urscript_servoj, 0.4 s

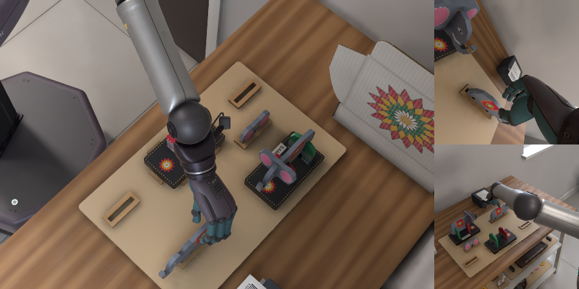R joints -14 70 -56 69 47 26 -24, 697 -250 118, -17 -39 -91, 94 -35 -2, 24, tips 15 27 124, 21 66 126, 4 66 125, -13 67 122, -28 68 109. Torso joints 714. Camera 783 -616 1318, -9 41 -91, 94 33 5
servoj([-0.2385, 1.2286, -0.9794, 1.2089, 0.8164, 0.4588, -0.4119])
rq_move(192)
set_thumb([0.015, 0.027, 0.124])
set_index([0.021, 0.066, 0.126])
set_middle([0.004, 0.066, 0.125])
set_ring([-0.013, 0.067, 0.122])
set_little([-0.028, 0.068, 0.109])
set_torso([0.714])

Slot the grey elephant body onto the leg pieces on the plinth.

servoj([-0.2324, 1.2386, -0.9689, 1.2089, 0.8206, 0.4445, -0.4145])
